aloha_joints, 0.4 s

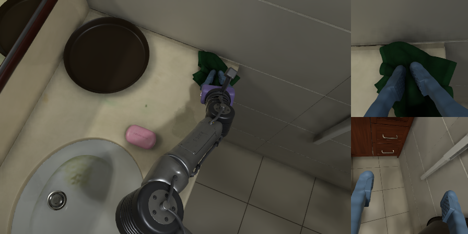R joints 50 36 -35 137 -111 85 8, 395 -71 151, 36 65 -66, 91 -39 12, 100. L joints -52 118 23 94 30 -27 -85, 621 535 40, 79 22 -57, 27 -96 0, 5. Torso joints 155. Camera 189 517 933, 29 9 -95, 38 -93 3
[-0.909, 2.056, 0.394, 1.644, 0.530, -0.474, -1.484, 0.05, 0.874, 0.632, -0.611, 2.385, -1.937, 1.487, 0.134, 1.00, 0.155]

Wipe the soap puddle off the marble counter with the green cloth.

[-0.425, 1.998, 0.073, 1.853, 0.739, -0.539, -1.698, 0.00, 0.874, 0.631, -0.611, 2.385, -1.937, 1.487, 0.134, 1.00, 0.156]
